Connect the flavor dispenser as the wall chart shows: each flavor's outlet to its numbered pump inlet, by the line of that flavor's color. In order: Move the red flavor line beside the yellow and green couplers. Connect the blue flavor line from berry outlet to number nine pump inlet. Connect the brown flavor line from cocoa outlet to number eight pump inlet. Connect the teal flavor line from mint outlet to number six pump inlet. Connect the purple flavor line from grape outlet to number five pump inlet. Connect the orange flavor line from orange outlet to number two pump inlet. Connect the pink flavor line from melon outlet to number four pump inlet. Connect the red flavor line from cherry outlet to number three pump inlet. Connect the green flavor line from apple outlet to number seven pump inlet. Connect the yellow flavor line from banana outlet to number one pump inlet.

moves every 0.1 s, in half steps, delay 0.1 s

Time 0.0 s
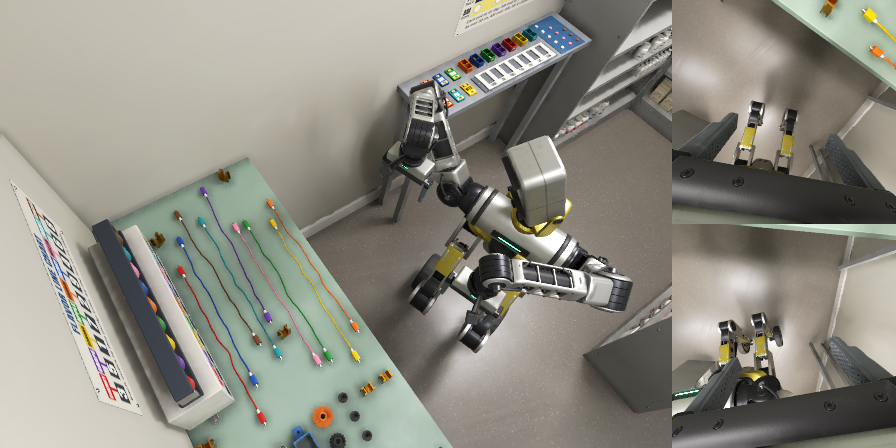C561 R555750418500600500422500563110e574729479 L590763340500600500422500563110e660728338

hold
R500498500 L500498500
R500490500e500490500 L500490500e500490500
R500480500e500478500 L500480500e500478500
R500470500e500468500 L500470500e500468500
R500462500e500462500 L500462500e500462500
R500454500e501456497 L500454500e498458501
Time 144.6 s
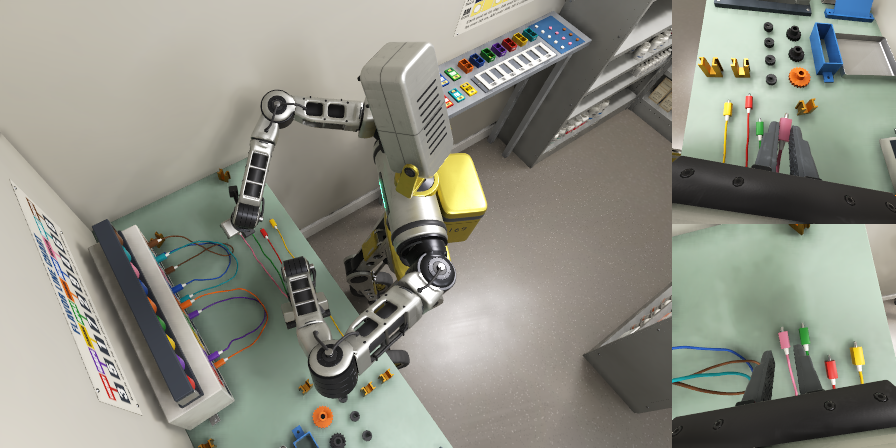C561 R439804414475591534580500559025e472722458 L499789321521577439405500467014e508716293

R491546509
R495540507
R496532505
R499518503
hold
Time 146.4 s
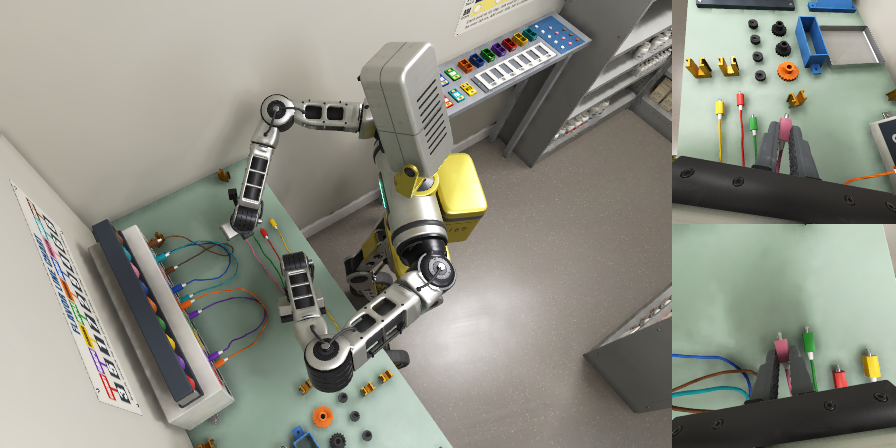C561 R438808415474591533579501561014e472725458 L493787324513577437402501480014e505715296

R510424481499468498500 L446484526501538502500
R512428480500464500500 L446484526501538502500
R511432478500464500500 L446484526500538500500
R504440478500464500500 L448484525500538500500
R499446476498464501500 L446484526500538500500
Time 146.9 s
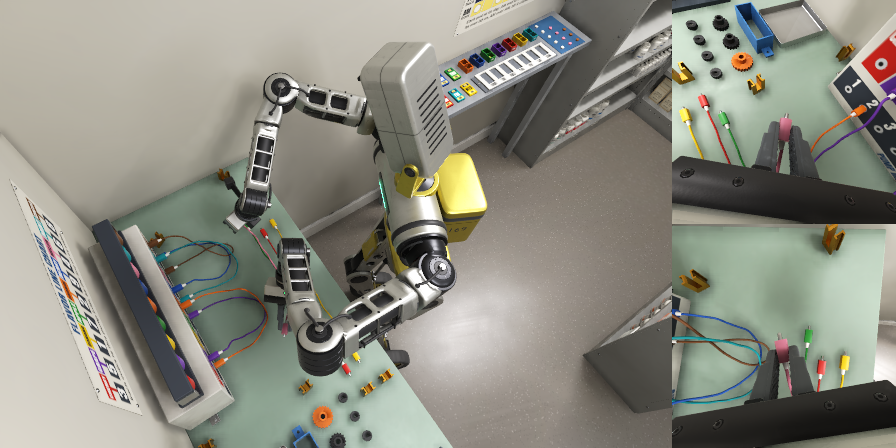C561 R441788410465591524558501581014e474712463 L479783331490577437401501516014e501711302

R496454475496464502500e509472513 L446484526500538500500
R492460472496464502500e508476511 L446486526501538502500
R490468472494466501500e507486512 L448484525501538502500
R487474471494466501500 L448484525500538500500
R483478473494464501500 L446484526500538500500
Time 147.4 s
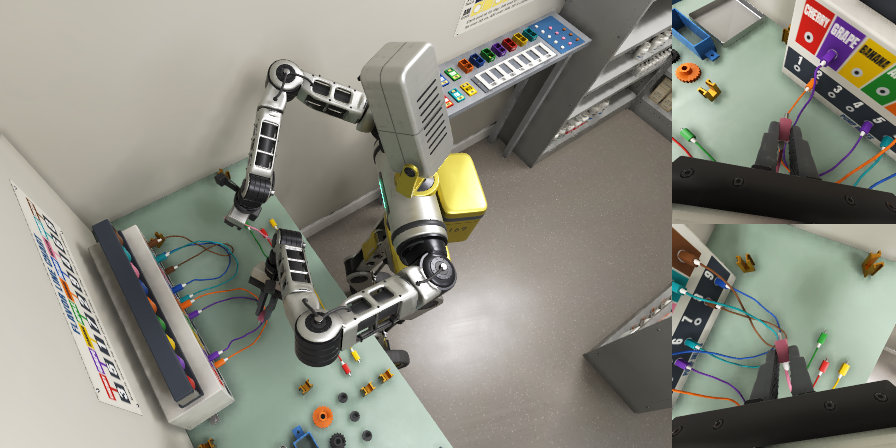C561 R439776403459591508528504596014e476706467 L464779338469577444413500549014e500708305

R480478470492464502500 L446484526500538500500
R481480469492464502500 L445486524501538502500
R482480471493464499500 L444494523501538502500
R482480471493466499500 L443518512500532500500e499504498
R481482472493466499500 L444542500500524500500
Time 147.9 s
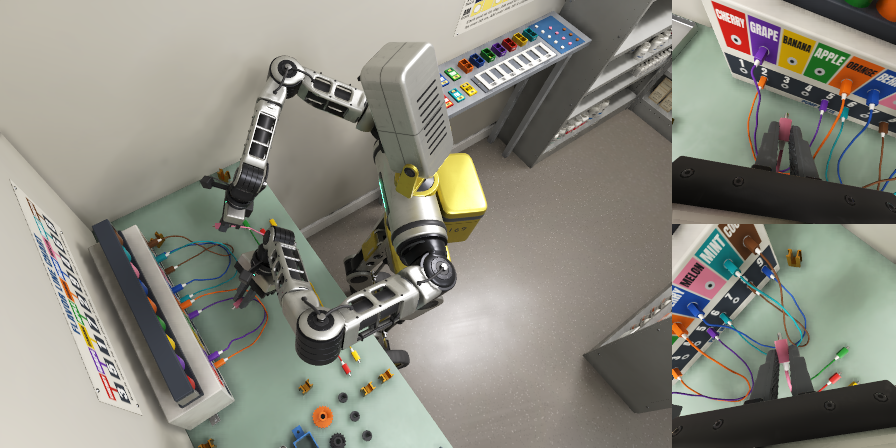C561 R435770395459590488495511599014e477706470 L449775345451577459436500577014e501706305

R481482472493464499500 L452560491
R482480471493466499500 L464570483
R485484476495472498500 L468572478
R491488482497480499500 L468570478
R495494491497488499500 L469564480500502500500
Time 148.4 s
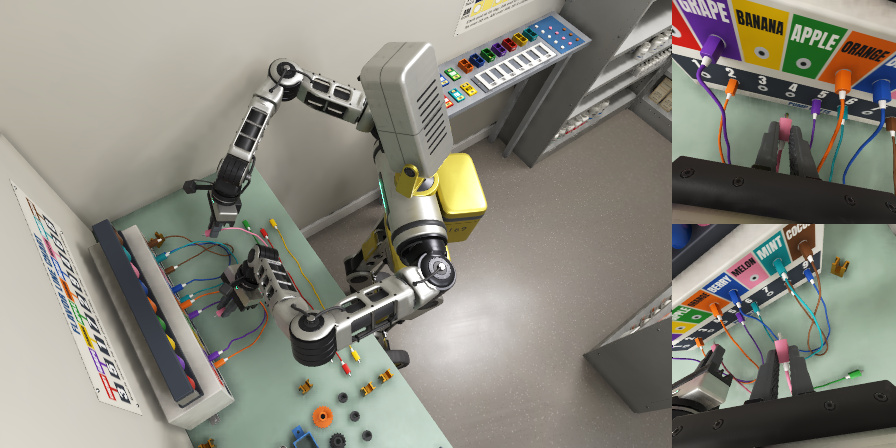C561 R430765389465589472467517593014e476709471 L438789342447577464444500583014e498714307

L469552485
L469538489
L471524493
L483510498
R500500500 L496502500
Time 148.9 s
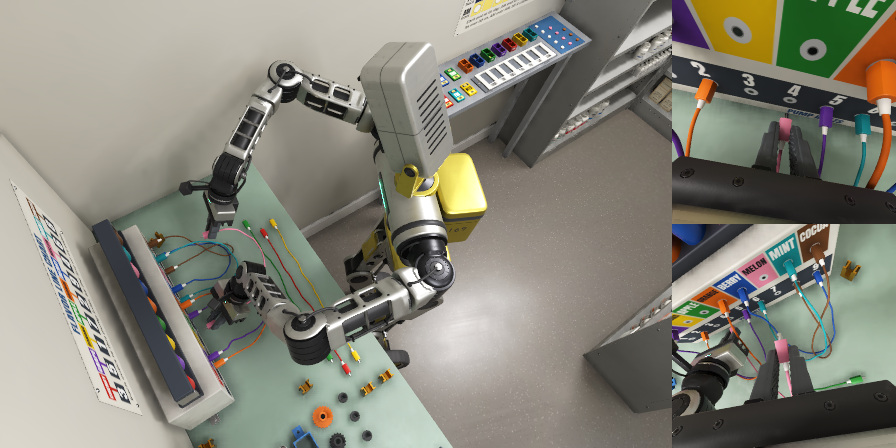C561 R429764387468589468460518590014e476710470 L429803338447577464445500583014e495723309

hold
hold
L492498493502498499500
L487498489
L485498488
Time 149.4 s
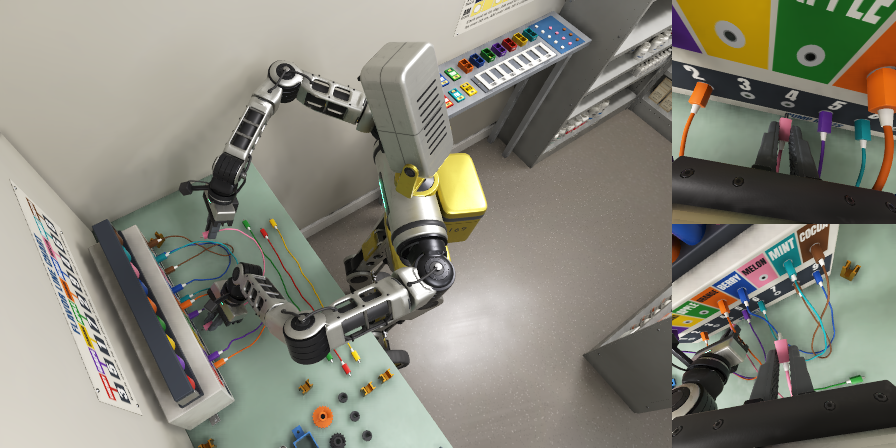C561 R429764387468589468461518590014e476710470 L427804337447577465444500583014e495723309

L485500490
L485500490
L485498490
L483500489
L479500486
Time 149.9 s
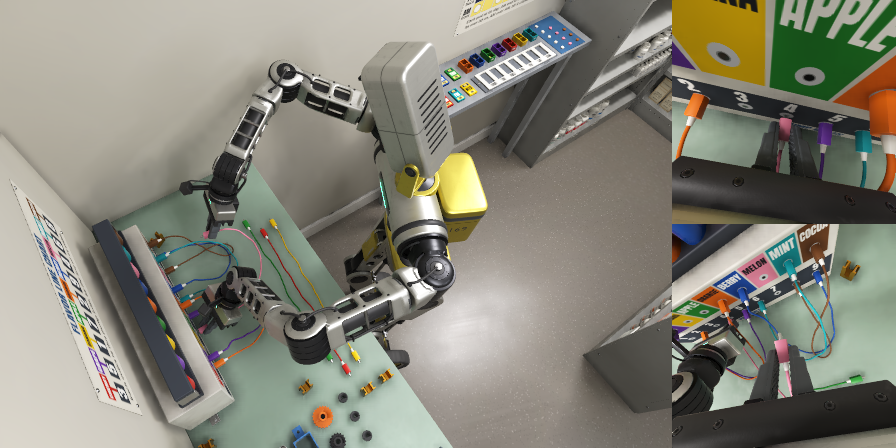C561 R430764387468589468460518590014e476710470 L424804335448578465444500583014e495724309

hold
L483500489
hold
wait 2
L493500495
L495500496
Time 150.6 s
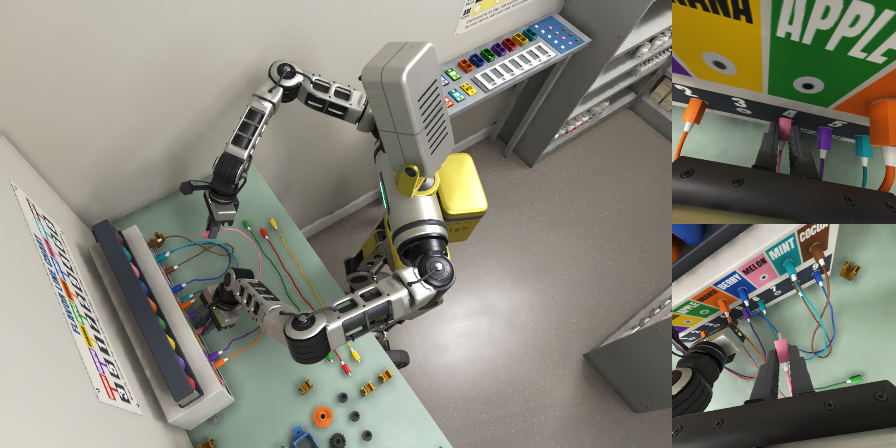C561 R430764387468589468460518590014e476710470 L423804334448578465444500583014e495724309

L499500498
L503500501
hold
hold
hold
L503500501499500498511
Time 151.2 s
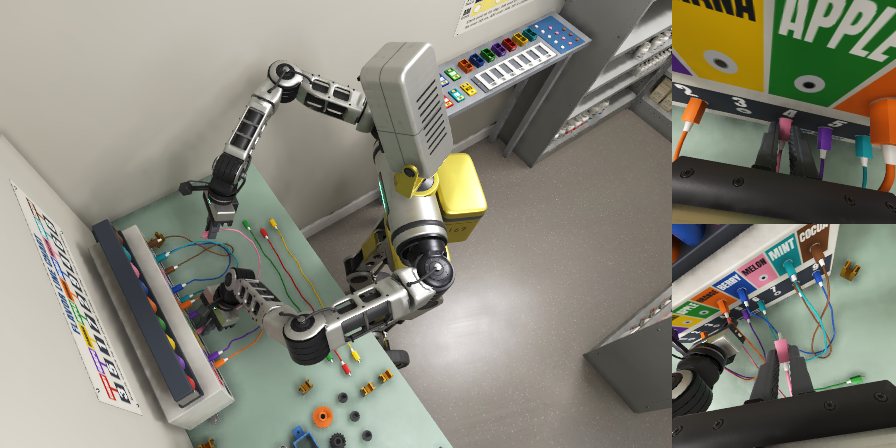C561 R429764387468589468461518590014e476710470 L423804334447577465444499583014e495724309

hold
hold
hold
R493506495504496503500 L506490503
R481514485509490504500 L519474510
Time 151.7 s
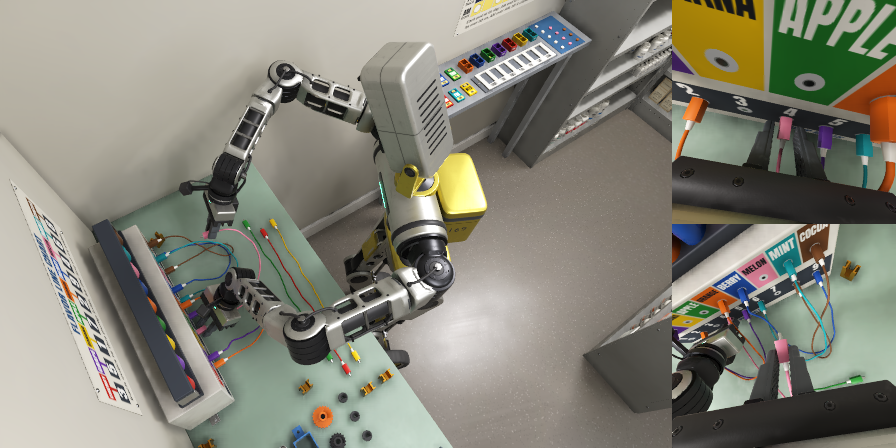C561 R429764387468589468460518590014e476710470 L424804335447577465444500583025e495724309

R467526472514486506500 L535454520
R454536463520482508500 L552440529
R447542460518482509500 L562430535
R447546460514486509500 L568428539500498500500
R450548465508490507500 L573432527503492496500e515452494
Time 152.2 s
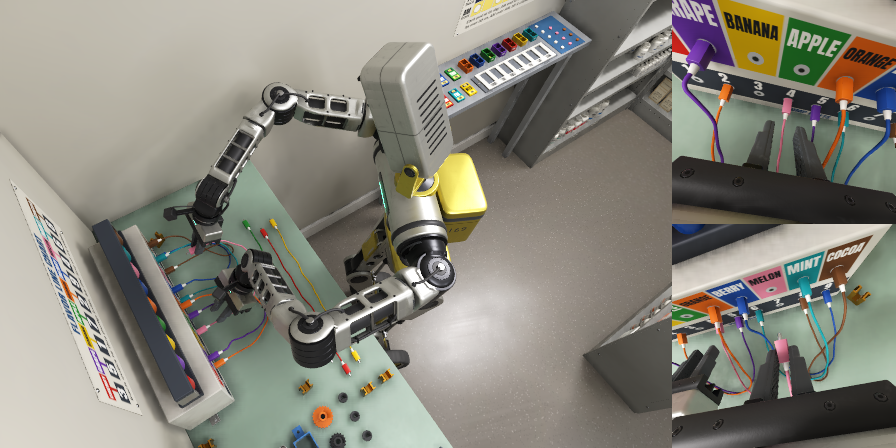C561 R418773378467591477447503585014e473714455 L436789342447577465444500583025e498715306

R455546470 L576438507505480493500e520454487
R458538472 L572448487508472489500e524464481
R465526476 L564462475511468487500
R476512483 L557472466513466486500
R489504492 L555476462513464486500
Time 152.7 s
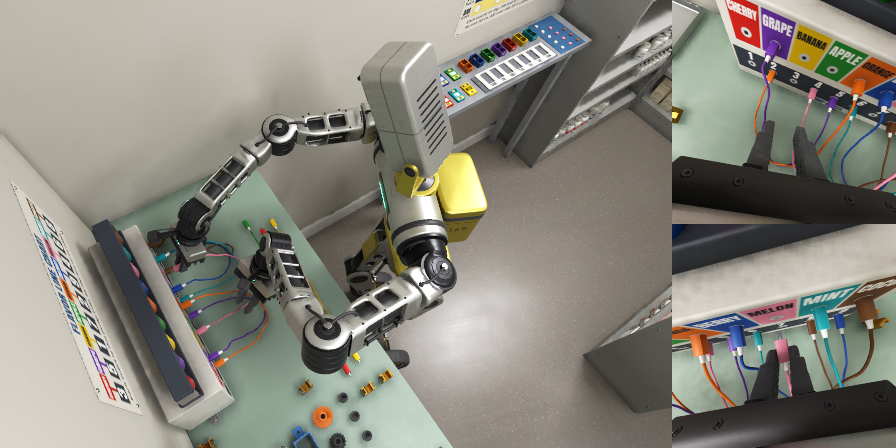C561 R408783371466591478444499583014e474724438 L455775341461583461428499570025e503705301

L549478468512468489500
L539482475510474493500
L523488483506484495500
R498500501 L510496493
hold
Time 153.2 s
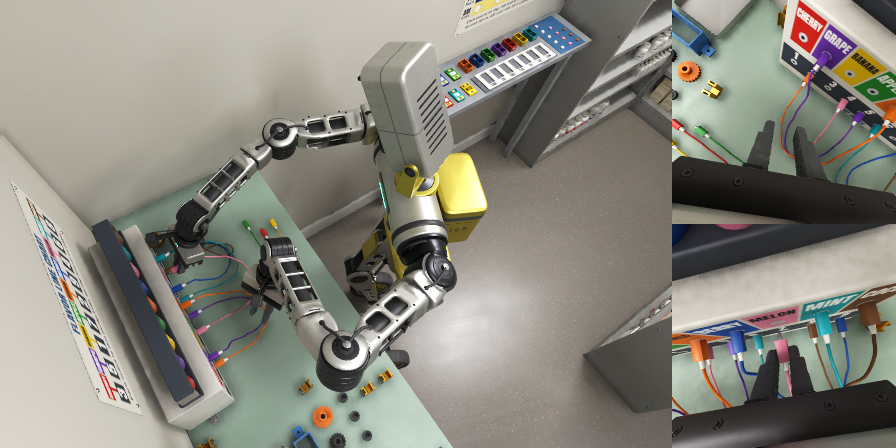C561 R407783370465591478444499583014e474725436 L465770334476589462415500552025e511703294

hold
hold
R492500493
R483500489497500499500
R481500485
R483500489
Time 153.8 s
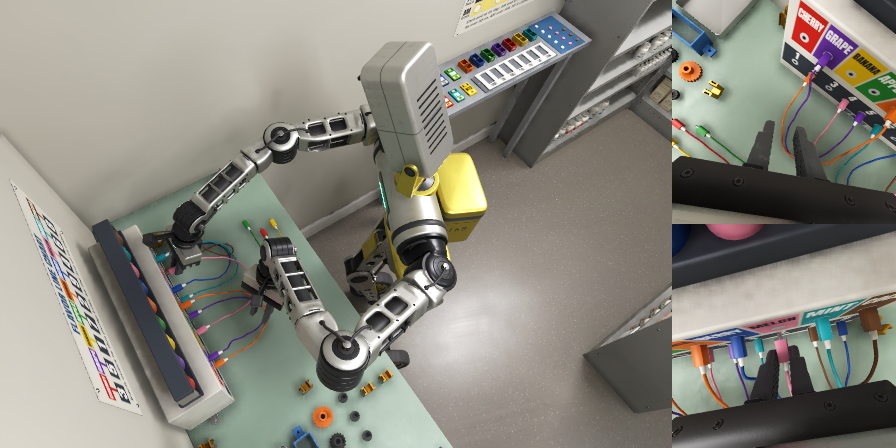C561 R405783369466591477444500583014e475726432 L465770334477589462415500552025e511703294

R485498488499500503500
R485500490
hold
R489500492
hold
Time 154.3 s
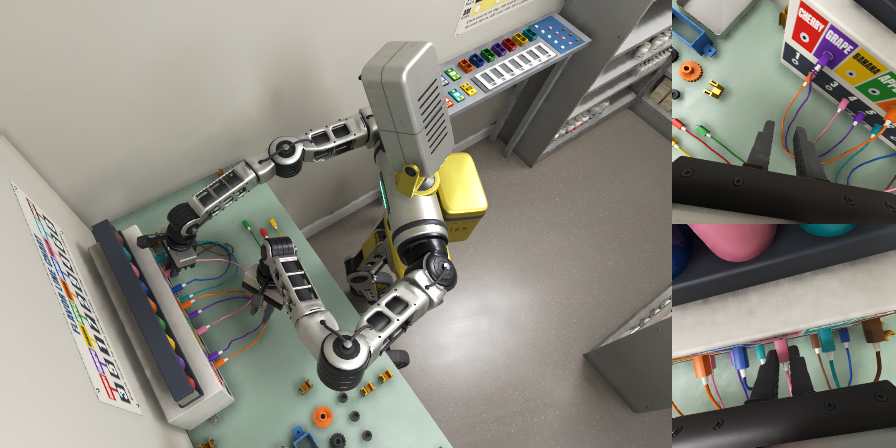C561 R402783368466591477444500583014e478728424 L465770334477589462415500552025e511703294

hold
R495500496
R496500497
R496500497499500503500
R498500496e497506511 Le500500500
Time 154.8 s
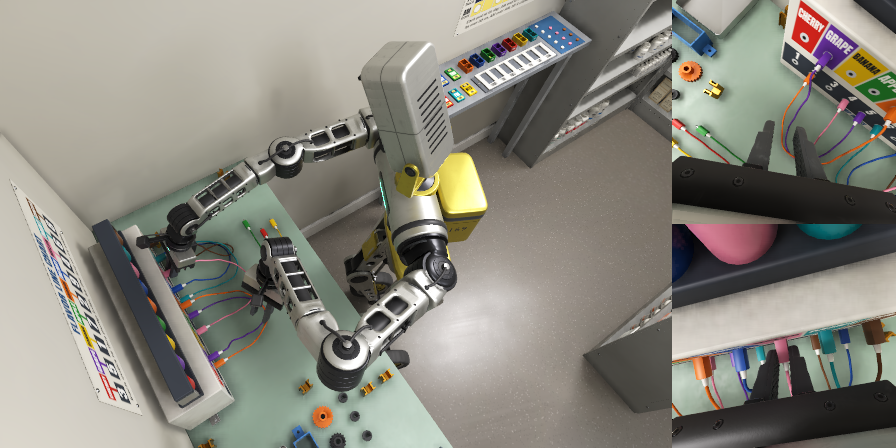C561 R402783368466591477445500583014e478728424 L465770334477589462415500552025e511703294

hold
L500500500
hold
hold
R498500496498500501511
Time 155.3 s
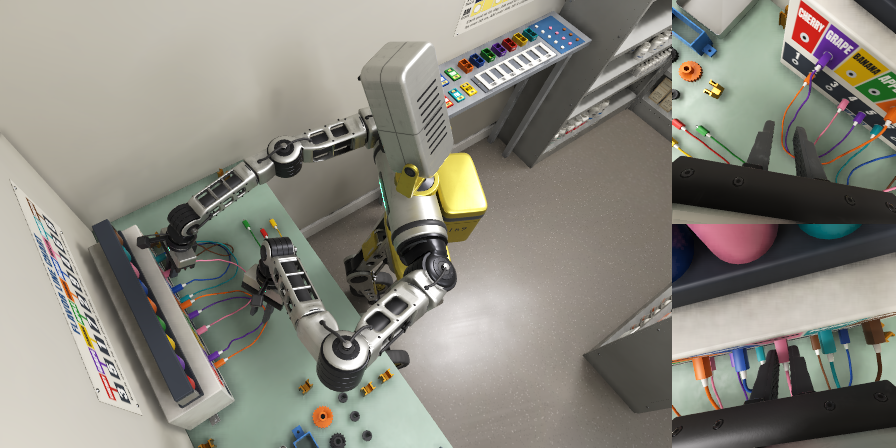C561 R402783368465591477445500583014e478729425 L465770334477589462415500552025e511703294

hold
hold
hold
R501498502
R505482506
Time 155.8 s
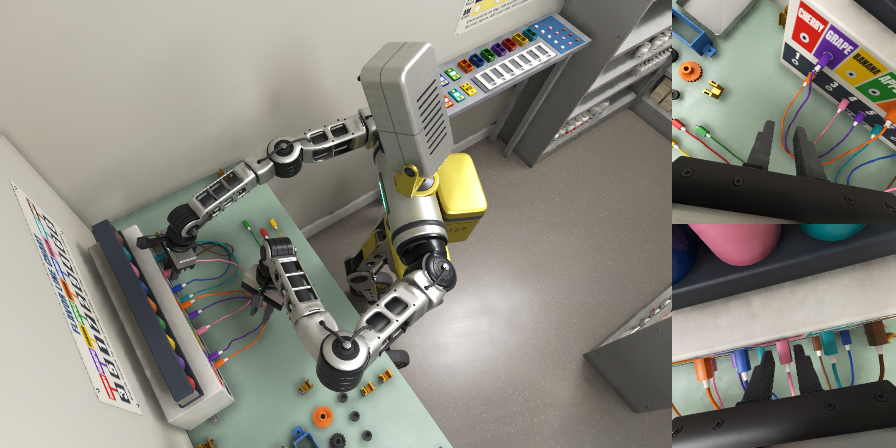C561 R402783367465591476445500583025e478729425 L465770334477589462415500552025e511703294

R513464511
R529450521
R544446529
R559452539
R570464547
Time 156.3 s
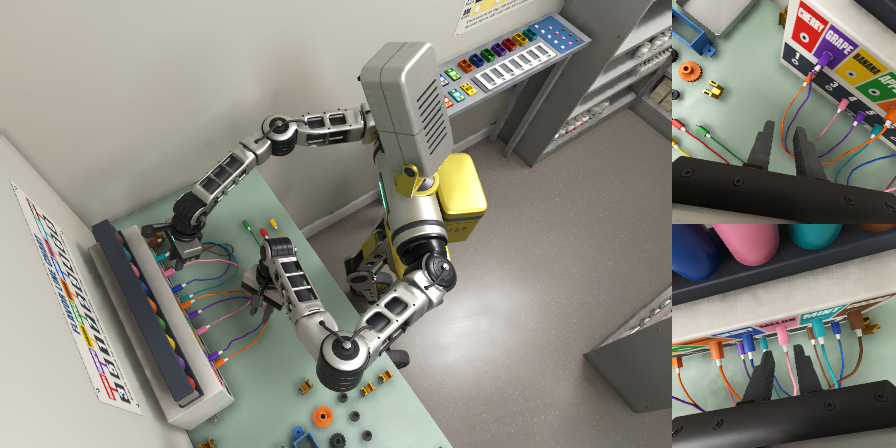C561 R408773371465591476445500583025e473722440 L465770334477589462415500552025e511703294

R574476551
R573486550
R562492540
R544494529
R524498515
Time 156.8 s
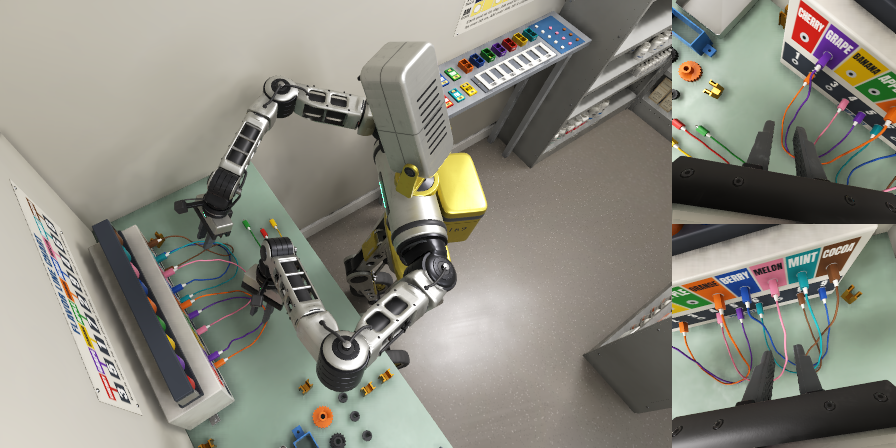C561 R425767383464590476445500583025e473715463 L465770334477589462415500552025e511703294

R507500505
hold
hold
B500500501
B500500508
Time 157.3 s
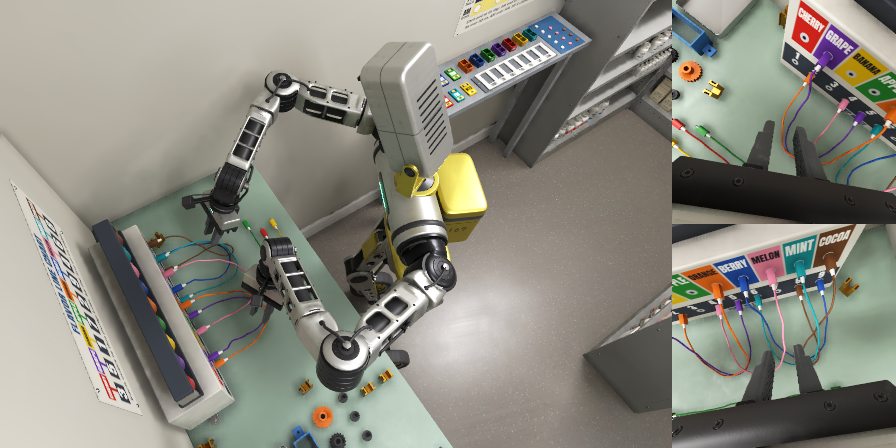C561 R429767385465591476445500583025e474714466 L465770334477589462415500552025e511703294

B500500522
R501500497 L501500497500498500500 B500500538
B500500551
R501500497 B500500562
L502500499 B500500569
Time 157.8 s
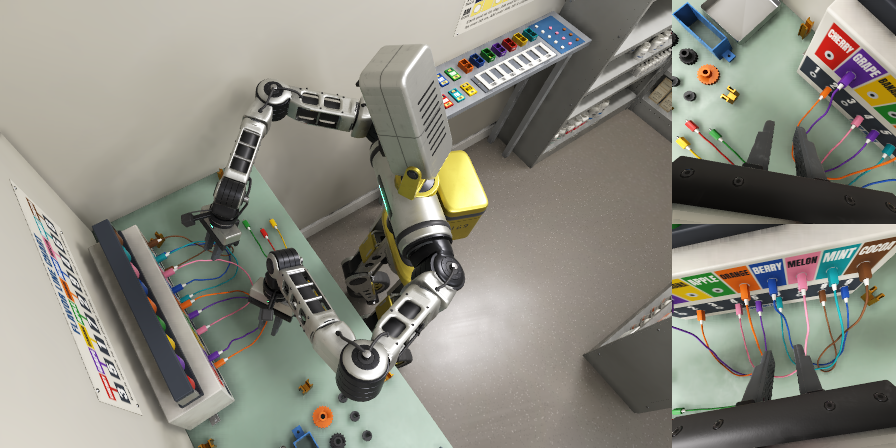C561 R432767371468591473436500577025e468714456 L472770324481589459409500542025e522703289

B500500571
R502500499 B500500570
L500500500 B500500565
R500500500 B500500557
B500500545
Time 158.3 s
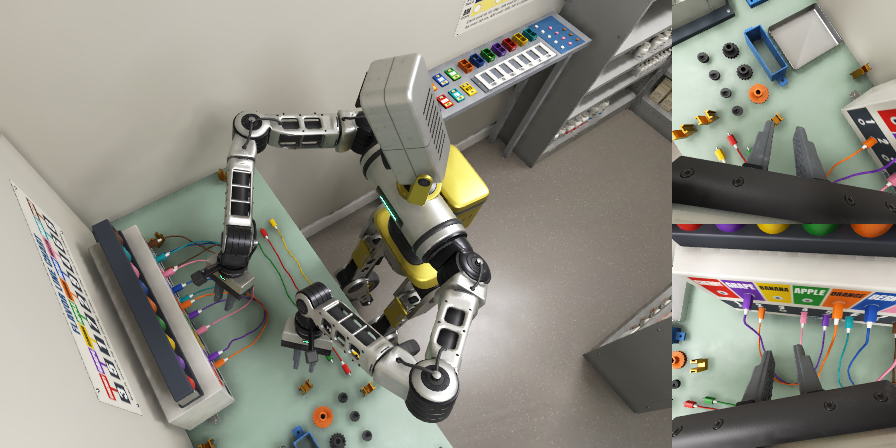C561 R442767340475591466420500560025e457714429 L493770304491589456402500520025e552703281

B500500531
R499500503 L498500501 B500500515
R497500504 L496500502
hold
hold
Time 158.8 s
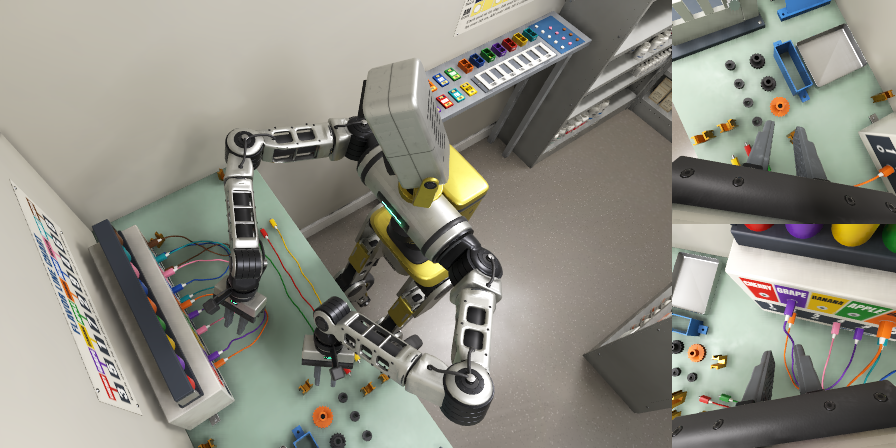C561 R451767326479591463413500550025e454714418 L505770295496589455400500508025e564703280

hold
R502504512498510501500 L507512510500492500500
R504510529498520501500 L514524522500482500500
R504514543496528502500 L521536532502474499500
R505516549496532502500 L526544536503468501500
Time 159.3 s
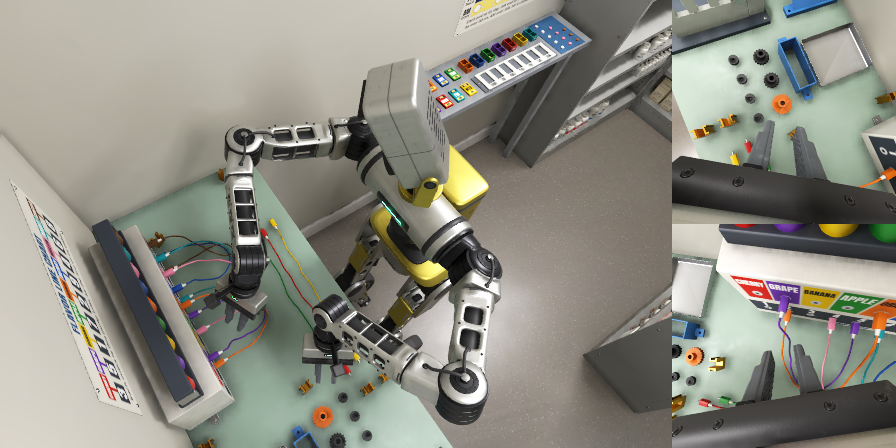C561 R451768329476590464417500556025e454714420 L506773298499589455400500501025e562704281

R506516554497536504500 L528548540503466501500
R506516554497536504500 L529548541502466499500
R506516554497536504500 L529550541502466499500
R506518555497536504500 L526552541501464502500
R506518554497538504500 L525560539501466502500
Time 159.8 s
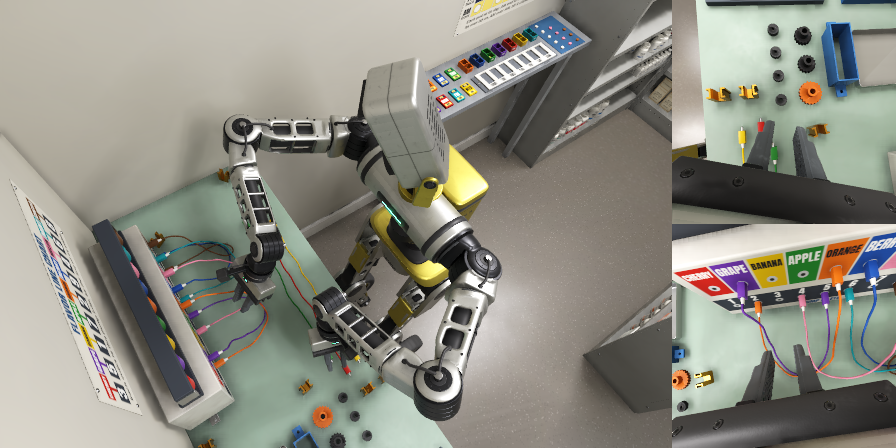C561 R452772343463588471439500579025e452713427 L514786308513590458404500471025e553711283

R506518554499538503500 L522566534503470501500
R507518553499536503500 L517560523503478501500
R507518553500536504500 L508548511501486502500e487522505
R506518555500536504500 L503528505500492500500
R506518555500536504500 L501510502
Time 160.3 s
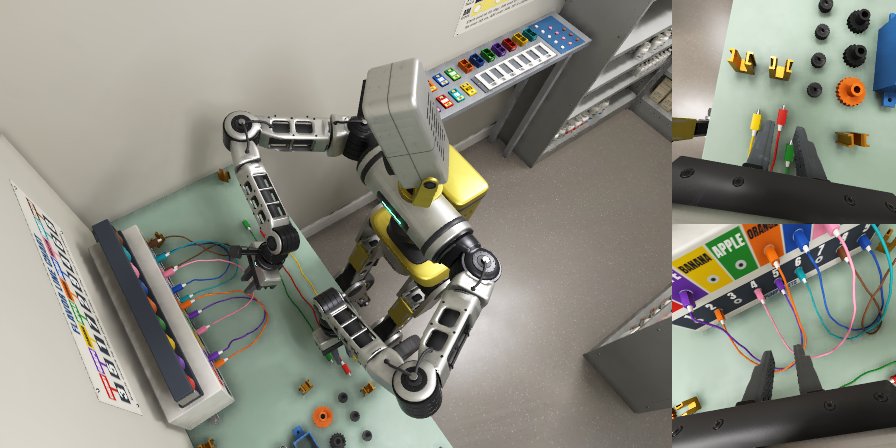C561 R454777358452586484470500595025e452714431 L519801316521591464414500449025e547720285

R506518555500536504500
R507518553500538504500
R506518554500538504500
R506518554500536504500
R506518555500536504500
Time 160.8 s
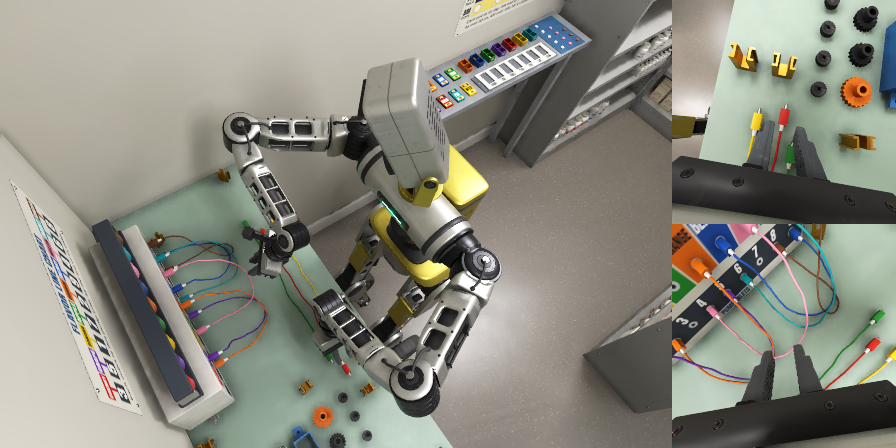C561 R455781371446584500500500600025e451717432 L519802316522591464415500447025e546721285

R508518554502536504500e498506505
R507516553502536504500e502496499
R507516553503536505500e500488500
R506518555503536505500e502486499
R506518554502536504500e503488501
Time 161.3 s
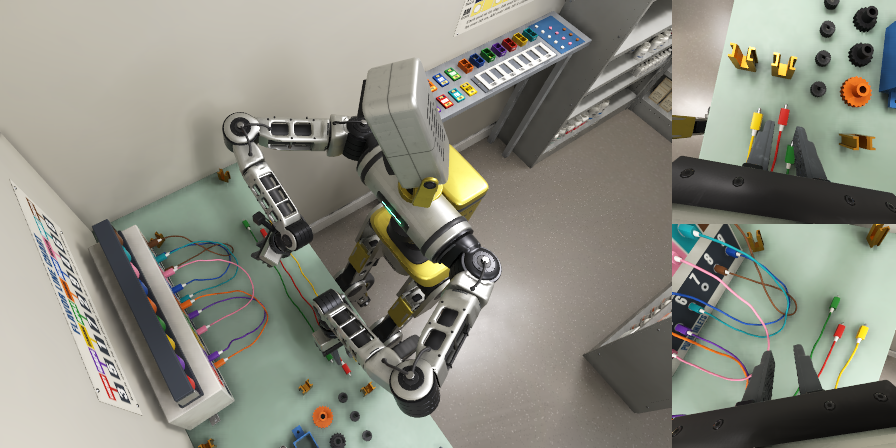C561 R457786387446582521537500593025e451718433 L519802316522591464415500447025e546721285

R507518553502536504500e498498510
R507520553504538503500
R506524551504538503500
R505528547504536503500
R506536542504536503500
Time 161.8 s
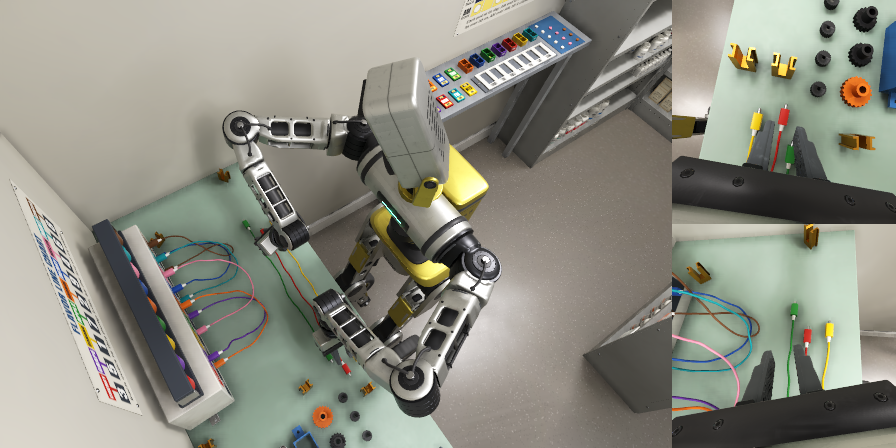C561 R459791400453579539564500577025e451719436 L519802316522591464415500447025e546721285

R506542537504534503500
R504538529504528503500
R502528521503520501500
R501514511501512502500
R501504502500504500500
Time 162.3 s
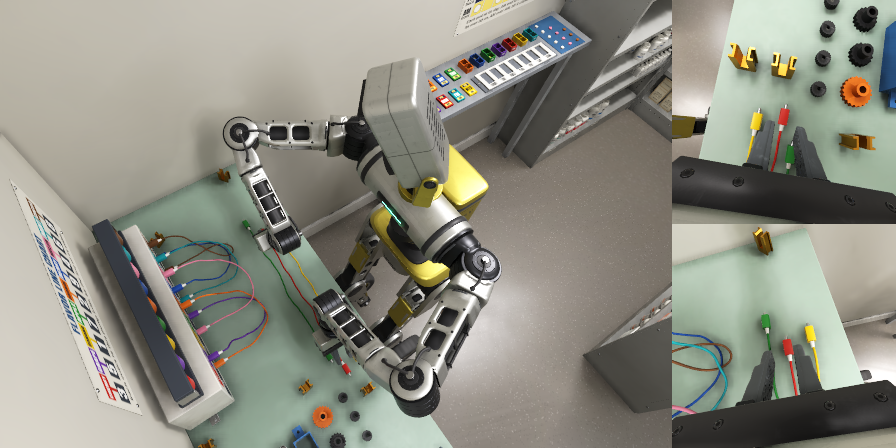C561 R460801411466577554584500554025e450726438 L519802316522591464415500447025e546721285

hold
hold
R496520505500498500500 L503520494
R492542511500496500500 L509540486
R490550512500494500500 L510550484
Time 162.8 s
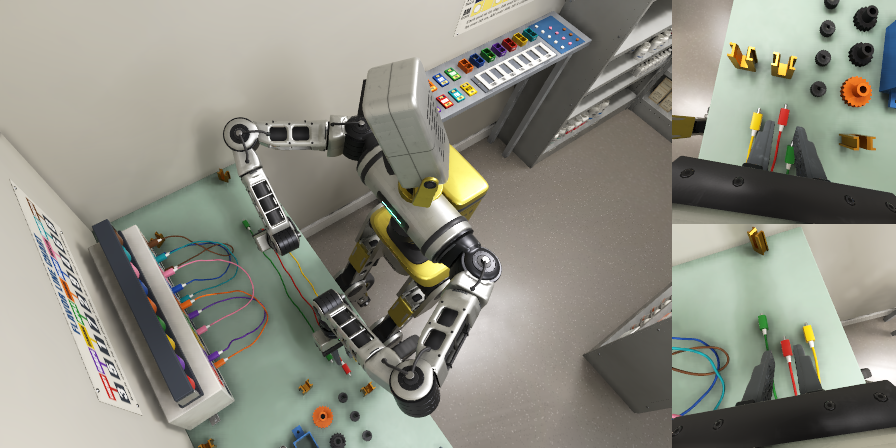C561 R460803411466577555585500553025e450727438 L519804316522591464415500448025e547722285

R492546511 L506546486
R495540507 L504540491
R497532504 L503532496
R498518501 L502520499
hold
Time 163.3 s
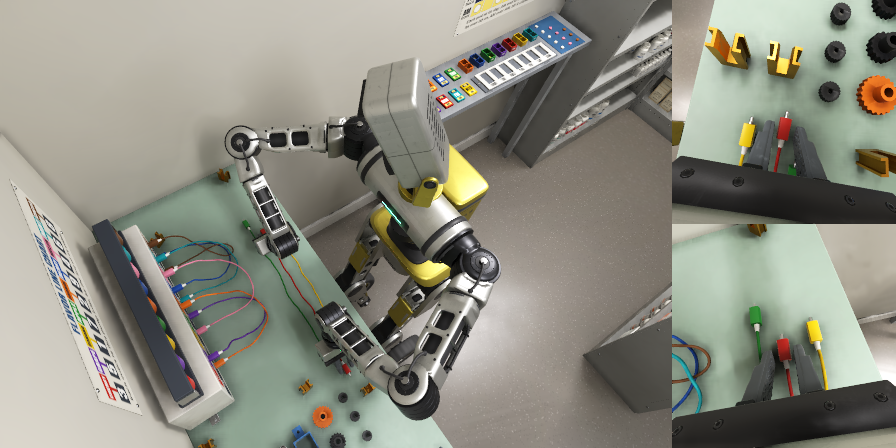C561 R458814414465577554584500555025e450733438 L521815312522590464415500447025e547728284

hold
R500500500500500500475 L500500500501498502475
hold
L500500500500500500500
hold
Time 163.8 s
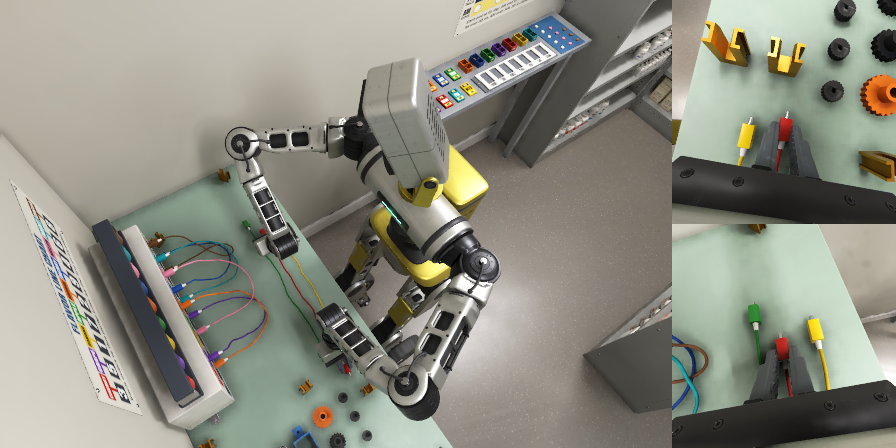C561 R458816414465577554584500555014e450734438 L521816312522591464415500447014e547729284

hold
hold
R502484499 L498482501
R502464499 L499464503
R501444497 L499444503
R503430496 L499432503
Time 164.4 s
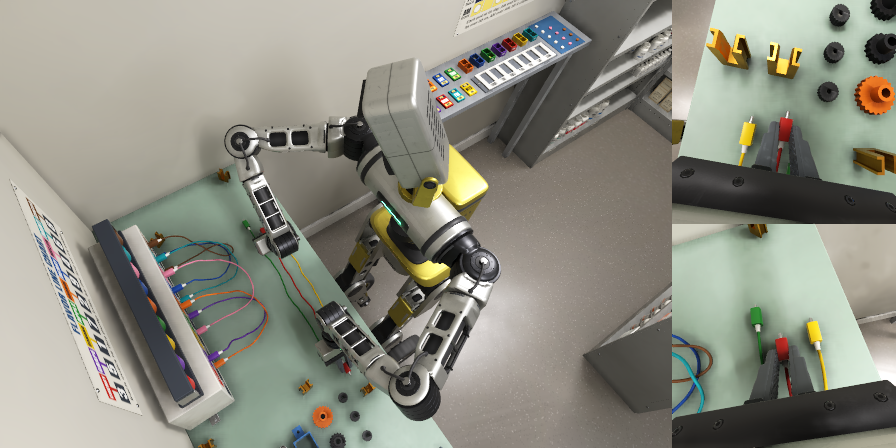C561 R458812413465577554584500555014e450732439 L520812313522591464415500447014e548727284

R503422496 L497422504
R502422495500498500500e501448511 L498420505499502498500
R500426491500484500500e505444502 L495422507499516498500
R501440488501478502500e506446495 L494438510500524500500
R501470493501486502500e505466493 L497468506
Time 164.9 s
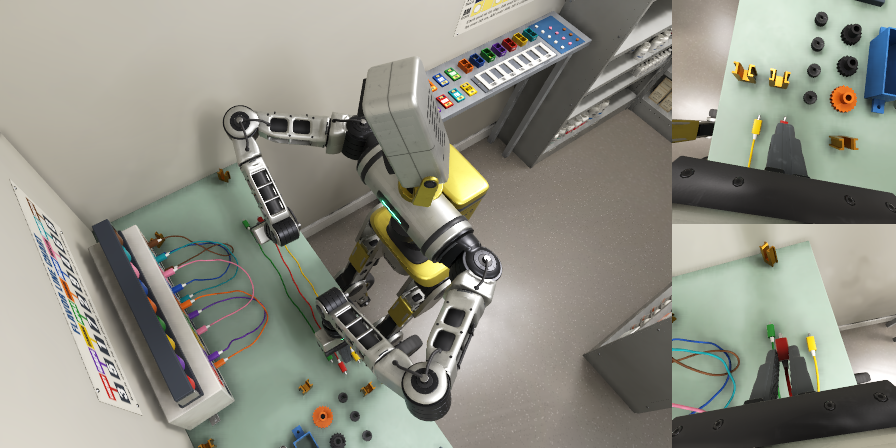C561 R459792412462577551581500559014e450719442 L520792314520591463413500451000e551715283

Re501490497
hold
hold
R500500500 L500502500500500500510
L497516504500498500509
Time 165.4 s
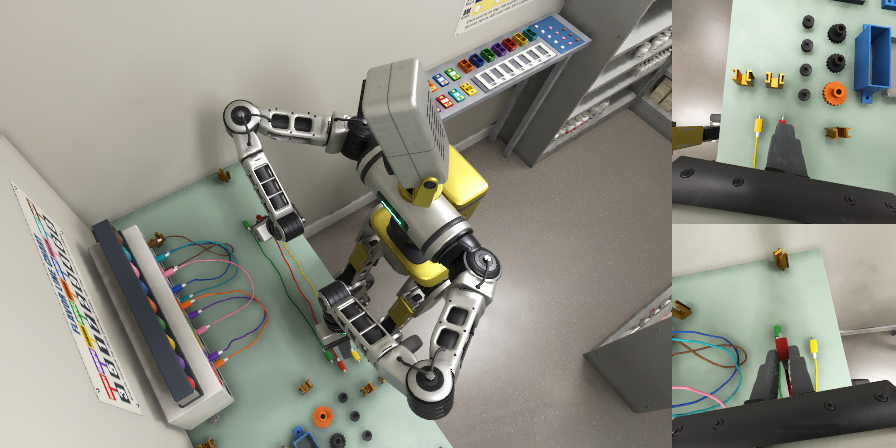C561 R459788411459576549577501564014e451715441 L519788315518591462410500457000e552713283

L492534506500496500510
R500500500 L487548509500492500500
L486552512500492500506
L489548510500494500500
L490536507500496500500
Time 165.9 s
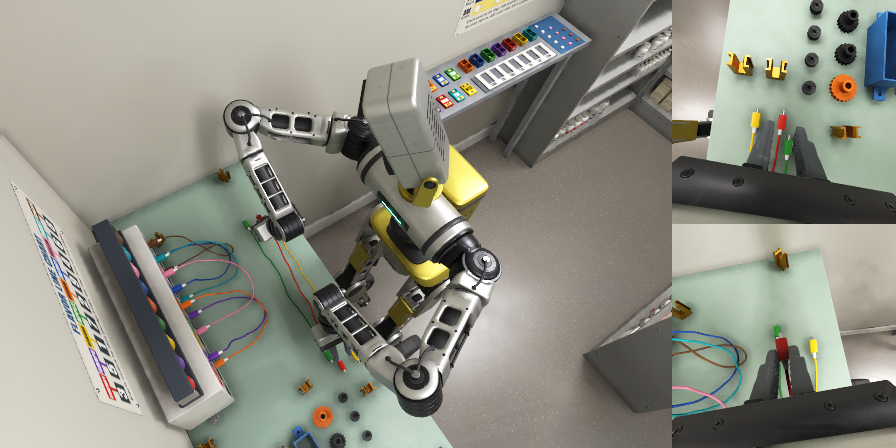C561 R459788411459576549577501564014e451715441 L517796316520591463412500453025e547719285

L496520505
hold
hold
L500500500
L499504498500498500500
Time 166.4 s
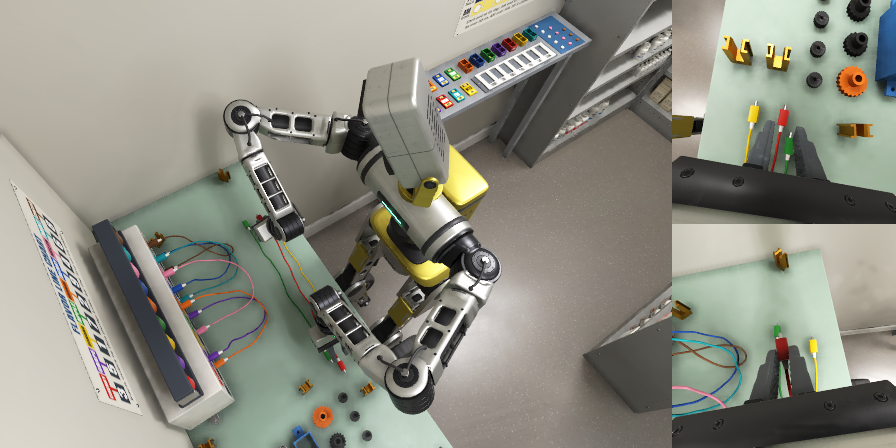C561 R459788411459576549577501564014e451715441 L516802318521591463413500451024e544722286

L503520494
L507538487
L509546486500498500500
L507546487
L504540491
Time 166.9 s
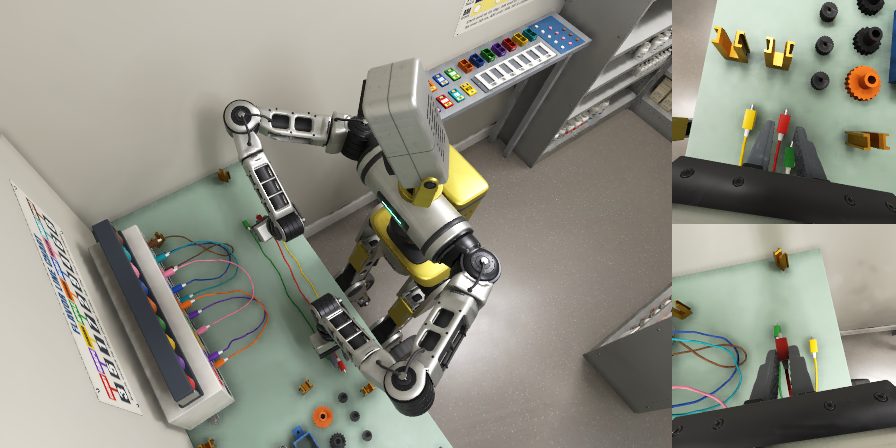C561 R459788411459577549577501564014e451715441 L517809316521591463414500450024e545726286

L503532496
L502518499
hold
hold
L500500500500500500475
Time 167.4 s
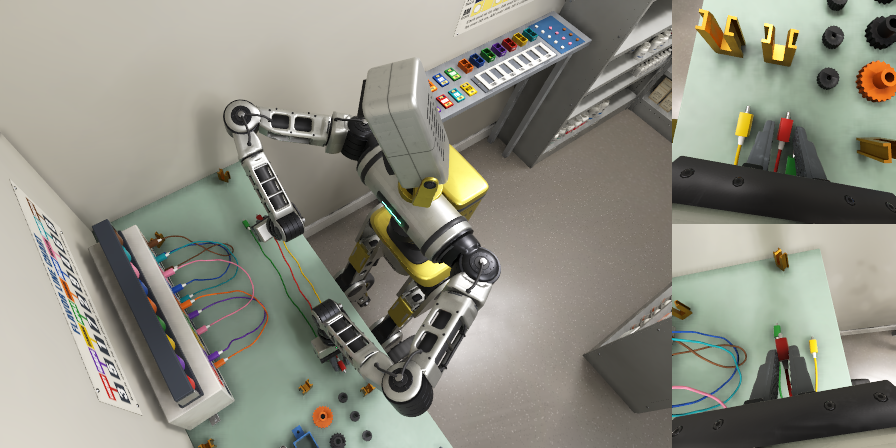C561 R459788411459577549577501564014e451715441 L518816314521591463414500450024e545730286

hold
hold
hold
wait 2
R497494490500492500500 L497476504
R492488477498482501500 L497448506500502500500
